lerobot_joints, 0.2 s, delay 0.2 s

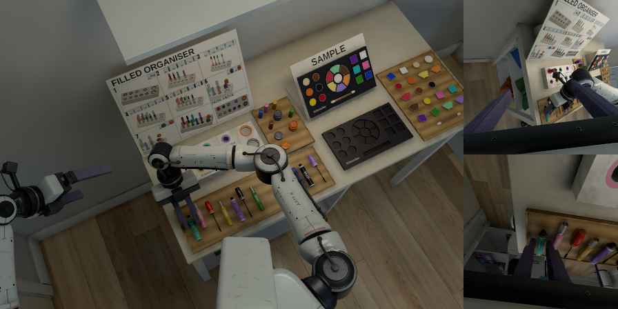R joints 78 19 -91 65 -68 99 -121, 417 -89 33, -56 13 -82, -22 -98 0, 23. L joints 92 29 -73 62 115 -78 24, 607 65 262, 9 -67 -74, -21 -74 64, 128. Torso joints 331. Base. Camera 105 -12 1284, 30 -23 -92, -62 -78 -1
{"right_j1.pos": 78.3, "right_j2.pos": 19.0, "right_j3.pos": -90.8, "right_j4.pos": 65.0, "right_j5.pos": -68.2, "right_j6.pos": 99.3, "right_j7.pos": -120.8, "right_grip.pos": 18, "left_j1.pos": 91.9, "left_j2.pos": 29.0, "left_j3.pos": -73.1, "left_j4.pos": 62.3, "left_j5.pos": 114.6, "left_j6.pos": -78.2, "left_j7.pos": 23.9, "left_grip.pos": 100, "t1.pos": 331.2, "forward.pos": 0.0, "left.pos": 0.0, "turn_left.pos": 0.0}

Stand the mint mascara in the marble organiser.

{"right_j1.pos": 77.5, "right_j2.pos": 18.7, "right_j3.pos": -91.1, "right_j4.pos": 64.2, "right_j5.pos": -68.7, "right_j6.pos": 98.7, "right_j7.pos": -121.5, "right_grip.pos": 0, "left_j1.pos": 91.9, "left_j2.pos": 29.0, "left_j3.pos": -73.1, "left_j4.pos": 62.3, "left_j5.pos": 114.6, "left_j6.pos": -78.2, "left_j7.pos": 23.9, "left_grip.pos": 100, "t1.pos": 331.2, "forward.pos": 0.0, "left.pos": 0.0, "turn_left.pos": 0.0}
